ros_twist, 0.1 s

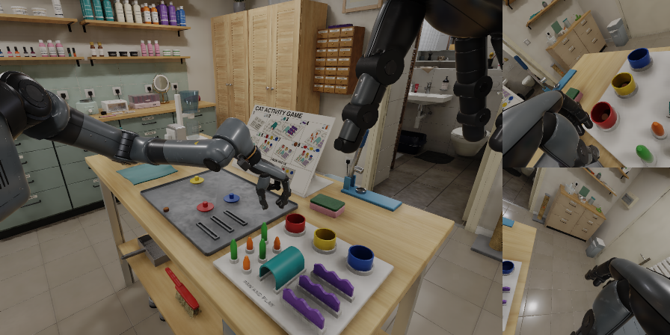R 650 -168 1264, 0 0 -100, 100 0 0, 96, tips 17 -13 122, 29 106 123, 6 107 125, -18 107 121. L 626 275 953, -1 0 -100, -98 -18 1, 27, tips 17 -25 124, 26 -69 125, 6 -68 125, -13 -40 66. Camera 493 -353 1319, 11 92 -38, 99 -12 -1

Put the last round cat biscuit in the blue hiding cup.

right_twist: {linear: {x: 0.000, y: 0.000, z: 0.000}, angular: {x: 0.00, y: 0.00, z: 0.00}}
right_gripper: {position: 0.096}
right_thumb: {thumb_x: 0.000, thumb_y: 0.000, thumb_z: 0.000}
right_index: {index_x: 0.000, index_y: 0.000, index_z: 0.000}
right_middle: {middle_x: 0.000, middle_y: 0.000, middle_z: 0.000}
right_ring: {ring_x: 0.000, ring_y: 0.000, ring_z: 0.000}
left_twist: {linear: {x: -0.187, y: 0.130, z: 0.004}, angular: {x: 0.02, y: -0.06, z: -0.64}}
left_gripper: {position: 0.027}
left_thumb: {thumb_x: 0.000, thumb_y: 0.000, thumb_z: 0.000}
left_index: {index_x: 0.000, index_y: 0.000, index_z: 0.000}
left_middle: {middle_x: 0.000, middle_y: 0.000, middle_z: 0.000}
left_ring: {ring_x: 0.000, ring_y: 0.000, ring_z: 0.000}
